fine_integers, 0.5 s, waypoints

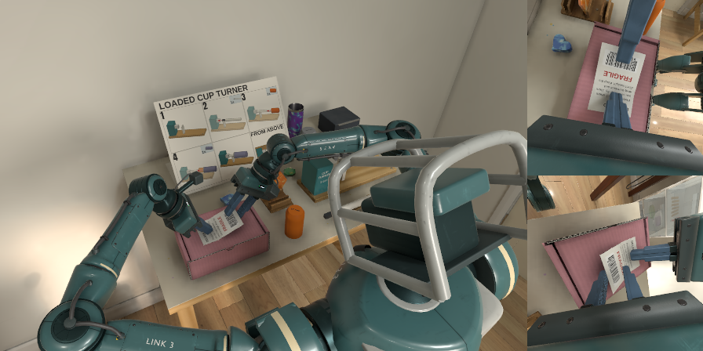R 446 134 111, 3 61 -79, 1 79 61, 28. L 443 214 90, -1 -53 -85, -100 1 1, 0. Base. Camera -144 355 756, 68 -35 -64, -46 -89 0
44565,13419,11093,374,29472,10094,2756,44336,21365,8970,18925,-19067,5379,0,0,0,0

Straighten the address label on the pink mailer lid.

44606,12732,11406,596,29522,9988,3003,44353,21372,8662,18933,-19075,5314,0,-5,7,1
